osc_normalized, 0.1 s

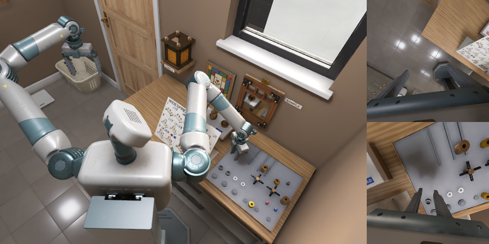R 369 -507 107, 0 0 -100, -95 -31 0, 38. L 605 322 514, 0 0 -100, 0 -100 0, 128. Base. Camera -328 -185 1279, 63 -1 -78, 2 -100 2

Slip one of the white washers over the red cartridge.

[-0.141, -0.014, -0.035, -0.002, -0.005, -0.115, 0.41, 0.000, 0.000, 0.000, 0.000, 0.000, 0.000, -1.00, 0.000, 0.000, 0.000]
